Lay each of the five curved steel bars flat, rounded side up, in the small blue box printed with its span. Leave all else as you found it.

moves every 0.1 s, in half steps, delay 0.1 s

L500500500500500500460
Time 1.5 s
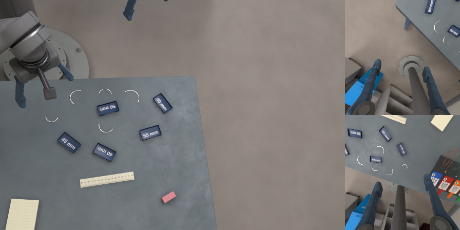C567 R455728351500600500421500439124e373676347 L519734428500600500421500439124e540684508

R479500498 L500508483500498500460
R444500496 L500524456500498500460
R398500491 L497542421500494500500
R357500489500498500500 L496558391500492500460
R332500488e335504497 L495568370499490499460
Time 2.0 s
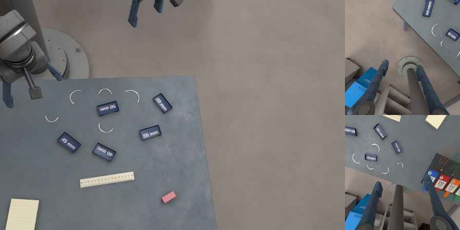C567 R442728350501600499421500438124e359676345 L519739418499600500423500437083e538687498

R319500486e323506510 L495576361499490499460
R315500488501498501500 L496578358499490499460
R315500488 L494578357499490499500
R328500489503498503500 L494576357497490497500
R352500492503498503500 L494576357497490497500
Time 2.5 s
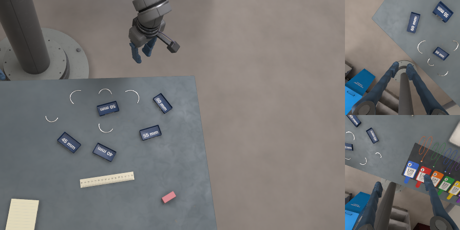C567 R405728347501600499422500437124e322677350 L519755389499600501427500431023e528696471

R394500493 L495572370497492497500
R441500495 L496562388497492497500
L498544419
L500526453
R497500500
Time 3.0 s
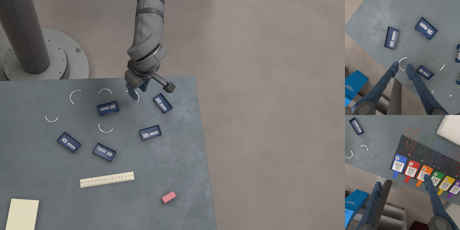C567 R392728346500600500423500437124e310676355 L518766369499600501431501428023e514700451

hold
hold
hold
L515508505499506501477
L528514509500512500500
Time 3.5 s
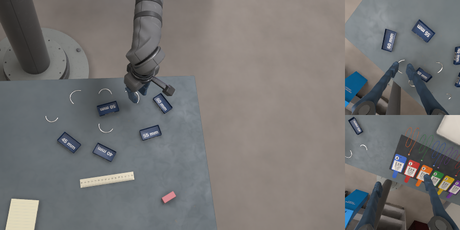C567 R392728346500600500422500437124e310676355 L518767368500600500430500428023e513700451

L528514509500512500500
hold
hold
hold
hold
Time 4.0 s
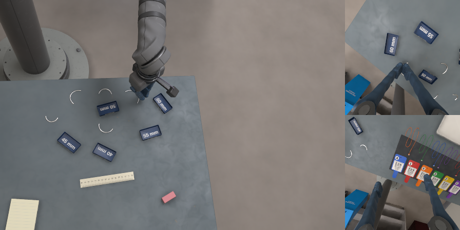C567 R392728346500600500422500437124e310676355 L522769369500600500427500432000e514701452

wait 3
L491514511500496500500
L484528521500492500500
L476540530500490500500
L475542529500490500500
L480532522
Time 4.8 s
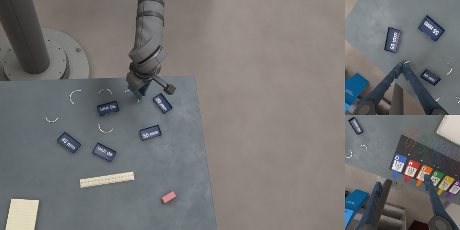C567 R392728346500600500422500437124e310676355 L519774373500600500430500429000e516705456

hold
hold
hold
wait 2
L500504500
L500506500
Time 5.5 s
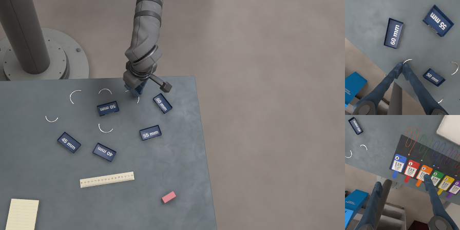C567 R392728346500600500422500437124e310676355 L517776375500600500431500428000e516706458

L500508500
L500506500
L500506500
L500508500
L500508500
L500500500
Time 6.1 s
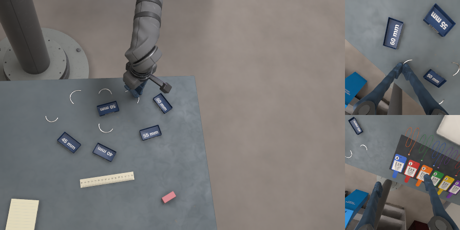C567 R392728346500600500422500437124e310676355 L517777374500600500431500428000e516707458

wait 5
L500502500499498501500
L500504500
L497504503
L493504504
L486504508
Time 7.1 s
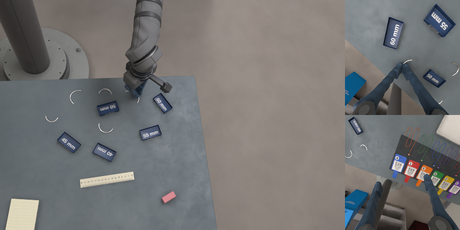C567 R392728346500600500422500437124e310676355 L517777375500600499432499427000e516707458

L478504512
L480506511
L483502508
L491482505
L497462500500500500517
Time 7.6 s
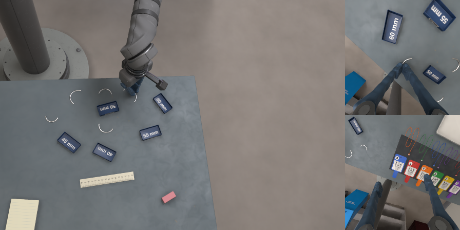C567 R392728346500600500422500437124e310676355 L514777376500600499431499427000e517708460

L512450475500500500500
L521456453
L518474455
L512488472
hold
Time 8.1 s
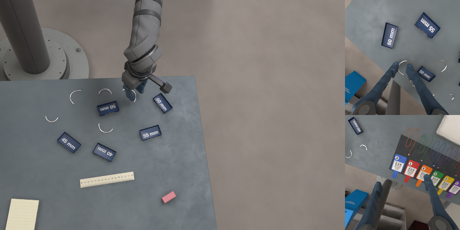C567 R392728346500600500422500437124e310676355 L516770370499600500431499427023e515703454

hold
hold
hold
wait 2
L487510515500502500500
L471522530
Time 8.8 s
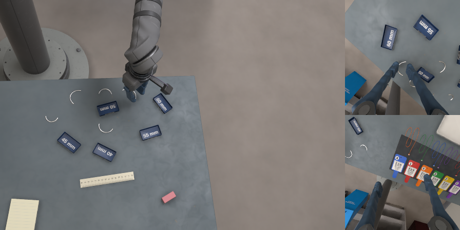C567 R392728346500600500422500437124e310676355 L516770370500600499431499427023e515703454

L461532543501504499500
L456536544500504500500
L469532532
L481528518501504501500
L494518505501508501500
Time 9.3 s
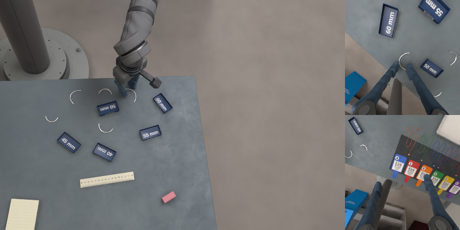C567 R392728346500600500422500437124e310676355 L510776377500600499430500429023e518708461

L499510501501520501500
L504504504500542500500
L511504506500568500500
L518504508500584500500
L524504508500592500500
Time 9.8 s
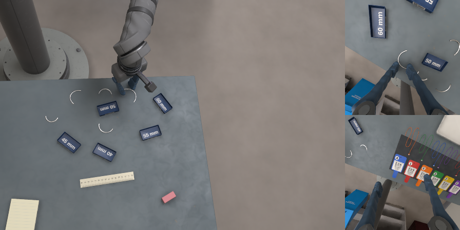C567 R392728346500600500422500437124e310676355 L510777378499600500411500455023e517709461

L525504506499594499500
L527504502499596499500
L528504501499596499500
L527504497500596500500
L526504492500596500500
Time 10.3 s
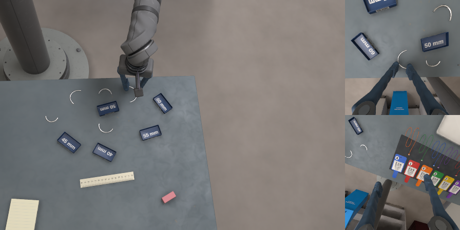C567 R392728346500600500422500437124e310676355 L515777379500600500402500520022e518710463

L524504491500596500500
L522504485499596499500
L520504484499596499500
L516504479499596499500
L515504478500596500500
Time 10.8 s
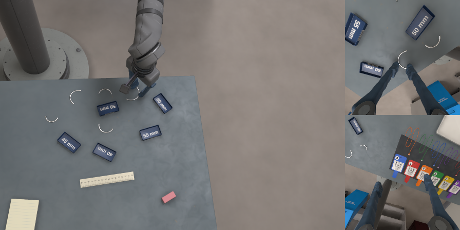C567 R392728346500600500422500437124e310676355 L520777377500600500436500577023e516710460

L513504476500596500500
L511504476500592500500
L506504480499572499500
L502500484499546499500
L500484492499524499500
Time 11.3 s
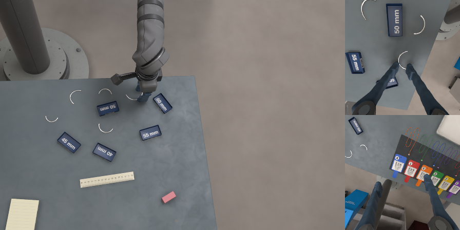C567 R392728346500600500422500437124e310676355 L522777373500600500487500599023e513709455

L500464497500506500494
L499456496500484500500
L497460494500458500500
L496472490500432500500
L496478487500412500500
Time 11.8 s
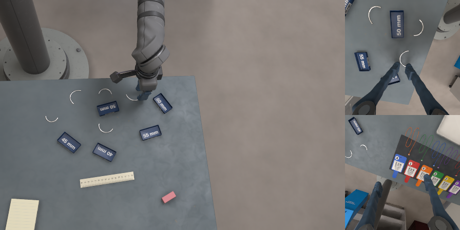C567 R392728346500600500422500437124e310676355 L521770371500600500473500596017e514706455

L495482486500400500500
L493486484500394500500
L492488486500392500500
L493492484500392500500
L493496484499392501500
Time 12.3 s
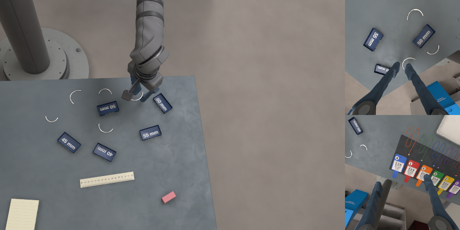C567 R392728346500600500422500437124e310676355 L520767368500600500415500553017e512703452

L493500484499392501500
L493504484499392501500
L493508484500394500500
L495512486500406500500
L496514490500422500500
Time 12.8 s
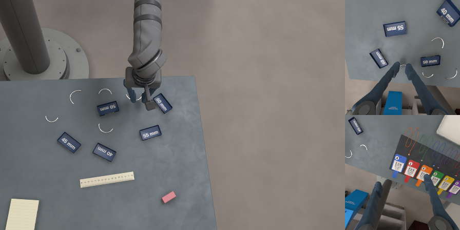C567 R392728346500600500422500437124e310676355 L519768365500600500402500481017e510701448

L496510493500450500500
L497506497
hold
hold
hold
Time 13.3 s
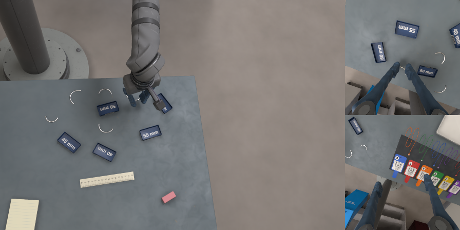C567 R392728346500600500422500437124e310676355 L519769364500600500408500460017e509701447

L501524501500516500500
L503544500500530500500
L503550500500528500500
L501538499
L497522503
L496510507500504500500
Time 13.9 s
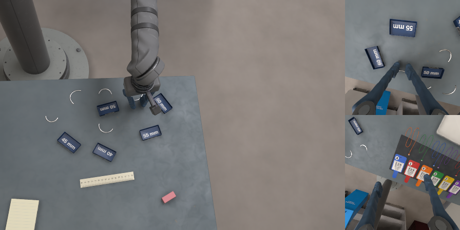C567 R392728346500600500422500437124e310676355 L519777364500600500404500473017e507705447

L492504518500508500500
L489504527500516500500
L488504534500522500500e531512539
L488504536500522500500e531510539
L489506538501518501500
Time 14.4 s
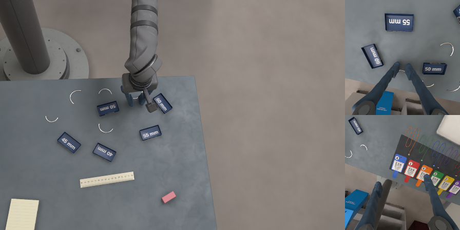C567 R392728346500600500422500437124e310676355 L517777368500600499402500482017e512707453

L492506535501510501500
L495506527
hold
hold
hold
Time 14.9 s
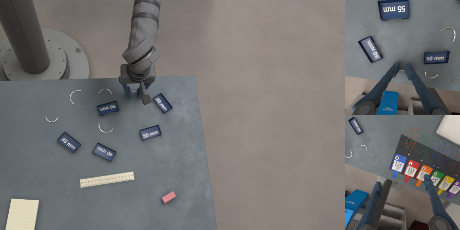C567 R392728346500600500422500437124e310676355 L516777373500600500401500488017e515708457

hold
L500504503
L498504510500504500500
L497504520500508500500
L496504525
L496504528
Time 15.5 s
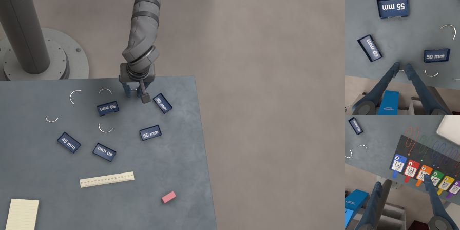C567 R392728346500600500422500437124e310676355 L515777375500600500400500491017e516708459

L496504528
L498502530
L498504530
L499502528
L498502521
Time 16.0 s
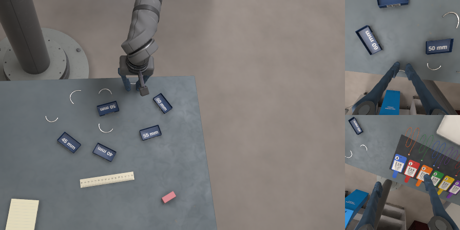C567 R392728346500600500422500437124e310676355 L515777381500600500400500492017e520709465

L501500513
L500486506
L500472506499500501540
L498470518489498500540
L497480538476496498540
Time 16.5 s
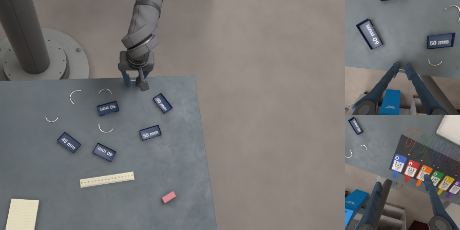C567 R392728346500600500422500437124e310676355 L514774384500600499400500492017e522708468

L497492555469494496540
L495498559468494498537
L496498542476496498500
L498498524486498500500
hold
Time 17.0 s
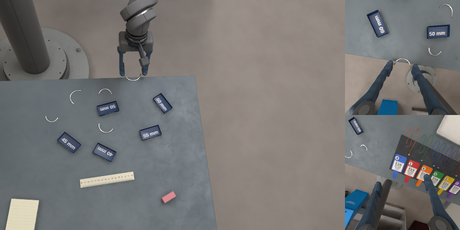C567 R392728346500600500422500437124e310676355 L514773393503598480401500488058e529712488

L500500503
hold
hold
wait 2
L499518499500502500500
L499534499500504500500
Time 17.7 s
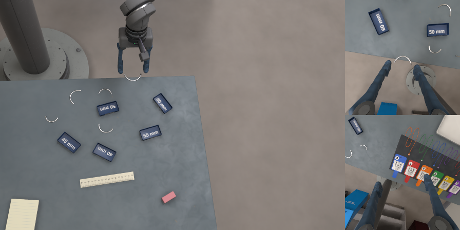C567 R392728346500600500422500437124e310676355 L514773394502598479401500488068e529712489

L499542499
L500536500
L500522500
hold
hold
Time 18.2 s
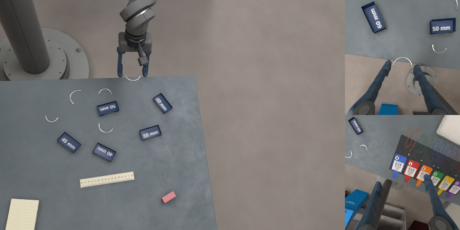C567 R392728346500600500422500437124e310676355 L514779394502598479401500490068e527715489

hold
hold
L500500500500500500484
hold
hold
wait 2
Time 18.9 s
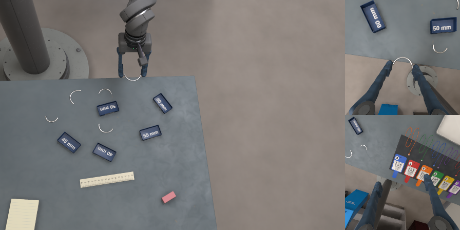C567 R392728346500600500422500437124e310676355 L514779394502598479401500490056e527715489

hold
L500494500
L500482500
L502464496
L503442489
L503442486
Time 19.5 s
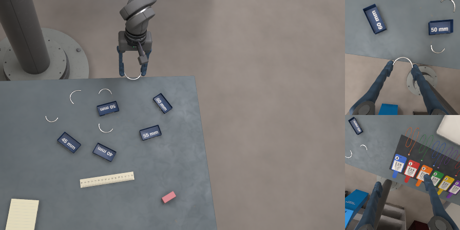C567 R392728346500600500422500437124e310676355 L514775393502598479401500490056e528713489

L500458489
hold
hold
hold
hold
L507496493500480508500
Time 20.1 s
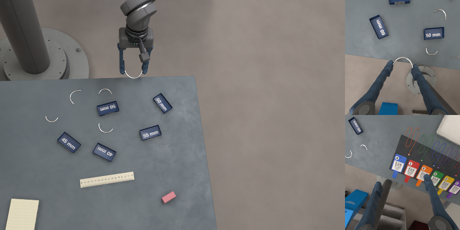C567 R392728346500600500422500437124e310676355 L514769392502598479401500490056e529711487

L515492483498460516500
L524488470499434525500
L528486463500418533500
L532486456502406537500
L534488454503402538500
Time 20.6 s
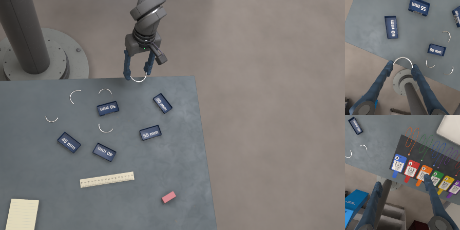C567 R392728346500600500422500437124e310676355 L518767386494598479416484448056e529709483

L534490454506402538500
L534492454507402540500
L535494456510402540500
L535496456513402540500
L534500454516402540500
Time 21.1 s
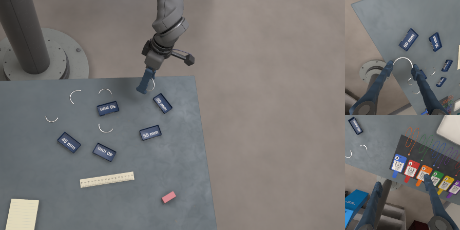C567 R392728346500600500422500437124e310676355 L525766377482596477476473407056e527706475

L534500454519402540500
L534504454521404540500
L535506456523406539500
L529508461522416535500
L525508468519432529500
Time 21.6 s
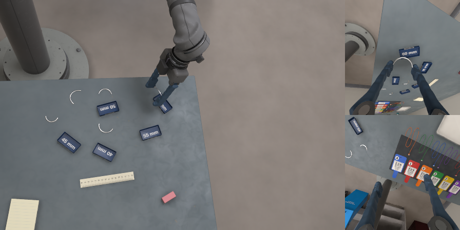C567 R392728346500600500422500437124e310676355 L532767367471592476545491411056e521701461

L515506481512456519500
L509504489
hold
hold
hold
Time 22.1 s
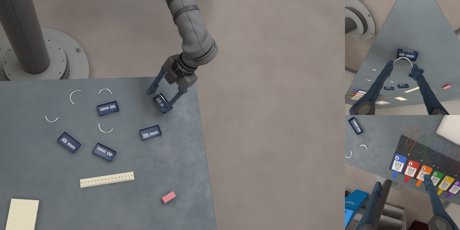C567 R392728346500600500422500437124e310676355 L534767365468591475562500422056e517700456

hold
L513500499
L524500496
L521498496500498500500
L513500496
hold
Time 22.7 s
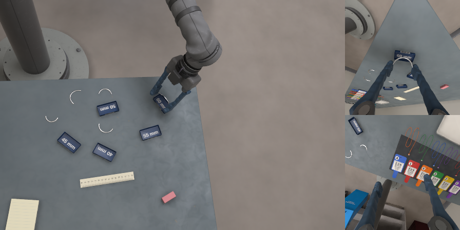C567 R392728346500600500422500437124e310676355 L537767364468591474562500422056e515698452

hold
L500500500
hold
hold
hold
L500514500
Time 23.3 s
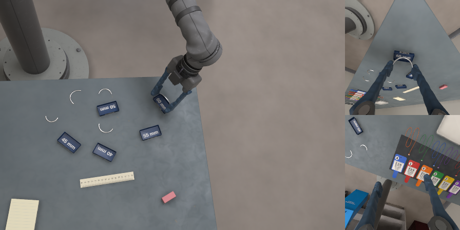C567 R392728346500600500422500437124e310676355 L537767364468591474563500422056e515698452

L500528500
L499532501
L499524499
L500514500
hold
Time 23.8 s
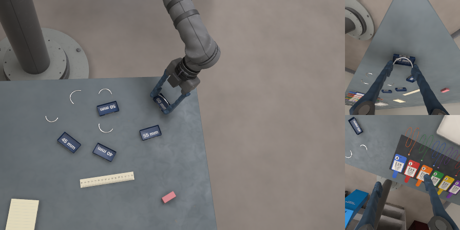C567 R392728346500600500422500437124e310676355 L537772364468591474563500422056e513699450

L500502500501500499500
hold
hold
hold
L500500500500500500512
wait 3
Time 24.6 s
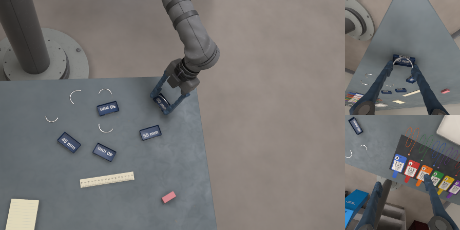C567 R392728346500600500422500437124e310676355 L537772364468591475563500422056e513699450

hold
hold
L500492500
L500478500
L500460500
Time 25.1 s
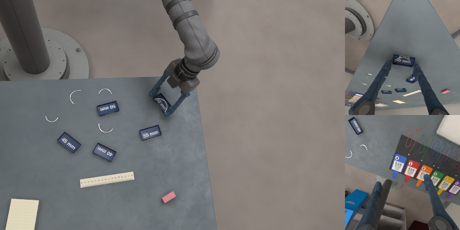C567 R392728346500600500422500437124e310676355 L537772364468591475563500422068e513699450

L500448500
L501452501
hold
L500486500
hold
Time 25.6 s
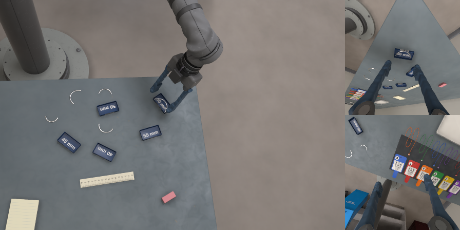C567 R392728346500600500422500437124e310676355 L537764365469592475563500422068e517697453

hold
hold
L480490499496520493460
L458478499491542484460
L428472499484570474460
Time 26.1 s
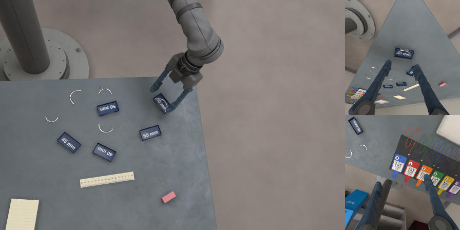C567 R392728346500600500422500437124e310676355 L536763364469592475559498419068e517697455

L409472500483588467500
L398478500481600466472
L394482498484606466500
L392490500485608467500
L393492497488610467500
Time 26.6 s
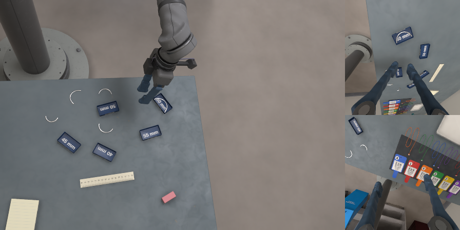C567 R392728346500600500422500437124e310676355 L517758364477596481496480402023e519701458

L391498498491610470500
L393504497492610471500
L391512498495610474500
L394516498496612476500
L394522498499612476500
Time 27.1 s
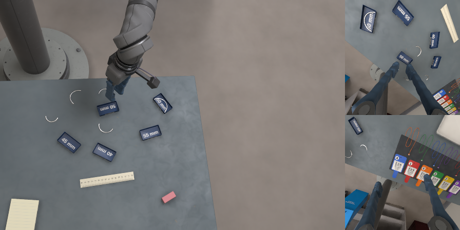C567 R392728346500600500422500437124e310676355 L495758363487598489425483436021e513703452

L393528497501612477500
L393534497503612480500
L394540498505610482500
L405542499506598486500
L422542499506582489500
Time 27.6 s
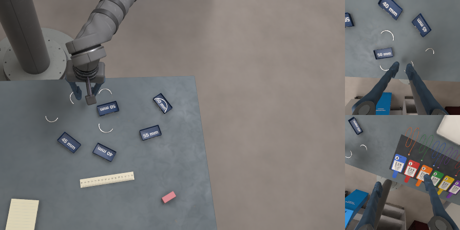C567 R392728346500600500422500437124e310676355 L473765363496600497401496510021e501707443

L450530500504554493500
L475518499
hold
hold
L500500500
